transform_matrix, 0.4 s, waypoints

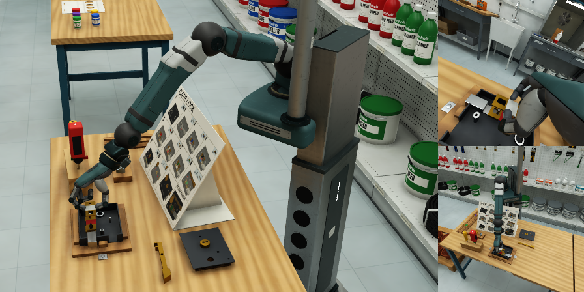R 297 680 71, -24 25 -94, 73 69 0, 14, tips 17 26 107, 18 65 108, 6 44 65. Base. Camera -788 1656 1080, 49 -73 -48, -82 -57 3
matrix: -0.645 0.726 -0.240 0.297 0.680 0.688 0.252 0.680 0.348 -0.001 -0.937 0.071; gripper: 0.014; thumb: 0.017 0.026 0.107; index: 0.018 0.065 0.108; middle: 0.006 0.044 0.065
base: 0.000 0.000 0.000

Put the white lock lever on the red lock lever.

matrix: -0.643 0.728 -0.238 0.297 0.682 0.686 0.254 0.680 0.348 0.001 -0.937 0.062; gripper: 0.010; thumb: 0.017 0.028 0.105; index: 0.018 0.061 0.106; middle: 0.006 0.044 0.064
